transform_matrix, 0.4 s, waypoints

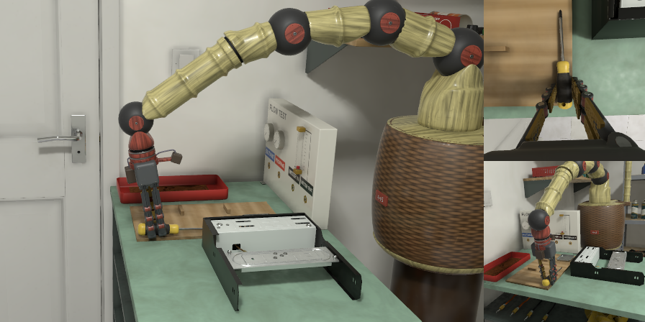R 779 -81 33, -18 -1 -98, 0 100 0, 33. Camera 976 1344 620, -27 -92 -27, -96 26 5
matrix: -0.984 -0.004 -0.176 0.779 -0.003 1.000 -0.005 -0.081 0.176 -0.005 -0.984 0.033; gripper: 0.033

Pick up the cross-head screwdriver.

matrix: -0.985 0.171 -0.026 0.774 0.171 0.985 -0.019 -0.107 0.022 -0.023 -0.999 0.067; gripper: 0.029
